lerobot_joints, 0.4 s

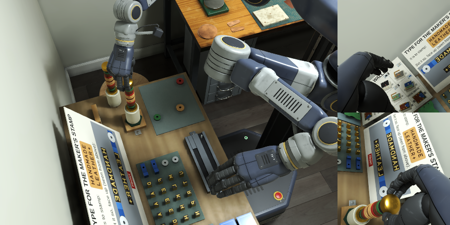R joints 50 84 -88 85 99 -57 -25, 547 -165 1082, 0 0 -100, 57 82 0, 28, tips 14 24 124, 24 67 125, 6 67 125, -9 40 58, -21 40 53. L joints -23 105 67 120 -62 -115 -95, 420 319 1261, 25 -4 -97, -95 16 -26, 96, tips 15 12 123, 21 -106 124, 4 -106 125, -13 -107 122, -28 -104 102. Torso joints 691. Base. Camera 669 549 2022, -19 -50 -85, -94 35 0
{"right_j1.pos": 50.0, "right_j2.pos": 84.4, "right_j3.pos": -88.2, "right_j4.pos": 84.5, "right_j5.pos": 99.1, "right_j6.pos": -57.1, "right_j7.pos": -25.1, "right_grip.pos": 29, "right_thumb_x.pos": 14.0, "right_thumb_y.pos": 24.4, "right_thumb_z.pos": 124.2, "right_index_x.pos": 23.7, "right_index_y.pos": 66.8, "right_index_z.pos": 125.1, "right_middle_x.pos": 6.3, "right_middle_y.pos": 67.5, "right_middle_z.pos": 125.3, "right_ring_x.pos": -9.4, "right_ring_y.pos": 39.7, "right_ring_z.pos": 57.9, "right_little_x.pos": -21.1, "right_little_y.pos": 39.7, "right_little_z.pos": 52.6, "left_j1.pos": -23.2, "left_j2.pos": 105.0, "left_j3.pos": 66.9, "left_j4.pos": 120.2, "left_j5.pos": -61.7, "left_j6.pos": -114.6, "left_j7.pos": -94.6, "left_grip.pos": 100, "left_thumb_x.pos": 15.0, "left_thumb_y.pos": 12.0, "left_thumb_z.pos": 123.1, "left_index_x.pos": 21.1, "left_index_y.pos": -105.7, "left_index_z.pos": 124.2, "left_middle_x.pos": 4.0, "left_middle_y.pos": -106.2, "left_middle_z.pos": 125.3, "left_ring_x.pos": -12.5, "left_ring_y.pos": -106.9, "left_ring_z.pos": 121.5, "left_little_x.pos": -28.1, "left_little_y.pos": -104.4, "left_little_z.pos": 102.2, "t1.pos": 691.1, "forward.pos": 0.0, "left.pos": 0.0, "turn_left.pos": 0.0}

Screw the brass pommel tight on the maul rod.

{"right_j1.pos": 49.9, "right_j2.pos": 90.1, "right_j3.pos": -94.5, "right_j4.pos": 97.7, "right_j5.pos": 69.4, "right_j6.pos": -53.8, "right_j7.pos": 34.8, "right_grip.pos": 14, "right_thumb_x.pos": 16.9, "right_thumb_y.pos": 38.4, "right_thumb_z.pos": 121.1, "right_index_x.pos": 22.7, "right_index_y.pos": 60.7, "right_index_z.pos": 124.1, "right_middle_x.pos": 6.3, "right_middle_y.pos": 59.5, "right_middle_z.pos": 123.2, "right_ring_x.pos": -10.4, "right_ring_y.pos": 41.3, "right_ring_z.pos": 56.4, "right_little_x.pos": -21.0, "right_little_y.pos": 40.4, "right_little_z.pos": 51.9, "left_j1.pos": -23.3, "left_j2.pos": 104.9, "left_j3.pos": 66.9, "left_j4.pos": 120.1, "left_j5.pos": -61.7, "left_j6.pos": -114.6, "left_j7.pos": -94.5, "left_grip.pos": 100, "left_thumb_x.pos": 15.0, "left_thumb_y.pos": 12.0, "left_thumb_z.pos": 123.1, "left_index_x.pos": 21.1, "left_index_y.pos": -105.7, "left_index_z.pos": 124.2, "left_middle_x.pos": 4.0, "left_middle_y.pos": -106.2, "left_middle_z.pos": 125.3, "left_ring_x.pos": -12.5, "left_ring_y.pos": -106.9, "left_ring_z.pos": 121.5, "left_little_x.pos": -28.1, "left_little_y.pos": -104.4, "left_little_z.pos": 102.2, "t1.pos": 690.9, "forward.pos": -0.1, "left.pos": 0.1, "turn_left.pos": 0.0}
